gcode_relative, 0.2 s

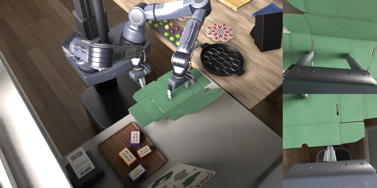R 326 19 -14, 31 0 -95, -1 -100 0, 0. L 490 131 16, 11 0 -99, -1 -100 0, 109. Base. Camera 957 -467 1034, -46 34 -82, 61 79 -1

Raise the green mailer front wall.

T1 G91 G1 X8.9 Y0.3 Z9.0 A0.0 B-1.2 C-0.4 S0.0
T2 G91 G1 X0.0 Y0.0 Z0.0 A0.0 B0.0 C0.0 S109.8
